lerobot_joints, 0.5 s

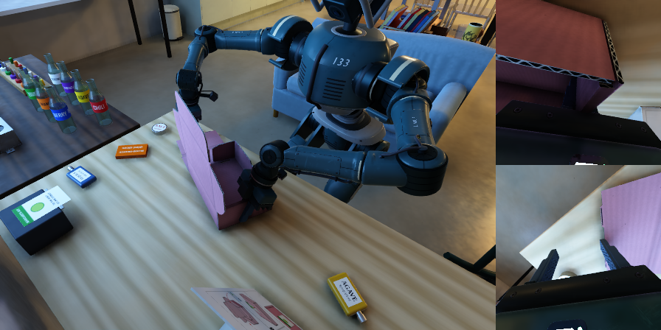R joints 81 57 -87 107 -102 98 -120, 430 -308 31, -4 -22 -97, 17 96 -23, 78. L joints 92 39 -104 105 -115 64 -117, 524 136 23, 42 -8 -91, 19 98 0, 9. Torso joints 263. Base. Camera 824 527 671, -46 -57 -68, -79 61 2
{"right_j1.pos": 81.3, "right_j2.pos": 57.1, "right_j3.pos": -87.3, "right_j4.pos": 107.3, "right_j5.pos": -102.1, "right_j6.pos": 98.5, "right_j7.pos": -119.9, "right_grip.pos": 71, "left_j1.pos": 91.5, "left_j2.pos": 39.4, "left_j3.pos": -104.4, "left_j4.pos": 105.4, "left_j5.pos": -115.4, "left_j6.pos": 63.9, "left_j7.pos": -116.8, "left_grip.pos": 8, "t1.pos": 263.2, "forward.pos": 0.0, "left.pos": 0.0, "turn_left.pos": 0.0}

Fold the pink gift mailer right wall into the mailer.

{"right_j1.pos": 79.9, "right_j2.pos": 64.1, "right_j3.pos": -80.5, "right_j4.pos": 107.7, "right_j5.pos": -91.1, "right_j6.pos": 88.5, "right_j7.pos": -126.7, "right_grip.pos": 72, "left_j1.pos": 90.3, "left_j2.pos": 39.2, "left_j3.pos": -105.0, "left_j4.pos": 105.1, "left_j5.pos": -116.8, "left_j6.pos": 62.5, "left_j7.pos": -115.9, "left_grip.pos": 0, "t1.pos": 262.5, "forward.pos": -0.1, "left.pos": -0.1, "turn_left.pos": 0.0}
